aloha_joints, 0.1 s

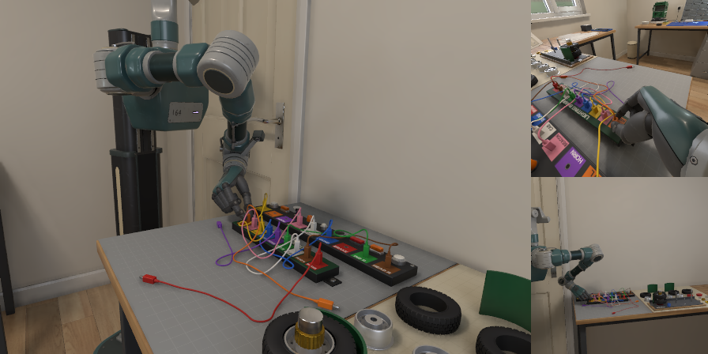R joints 93 3 -133 123 -110 109 56, 392 -87 36, 65 -14 -75, -13 -99 7, 0, tips 17 39 123, 17 57 125, 7 45 63, -10 43 56, -22 41 51. Torso joints 640. Base. Camera 810 -708 293, -50 84 -21, 86 52 3
[1.628, 0.051, -2.321, 2.139, -1.912, 1.907, 0.981, 0.00, 0.017, 0.039, 0.123, 0.017, 0.057, 0.125, 0.007, 0.045, 0.063, -0.010, 0.043, 0.056, -0.022, 0.041, 0.051, 0.640, 0.000, 0.000, 0.000]

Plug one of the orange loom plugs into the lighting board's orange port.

[1.636, 0.056, -2.316, 2.142, -1.908, 1.901, 0.971, 0.00, 0.019, 0.065, 0.111, 0.021, 0.028, 0.110, 0.007, 0.045, 0.063, -0.010, 0.043, 0.057, -0.022, 0.041, 0.051, 0.639, 0.000, 0.000, 0.000]
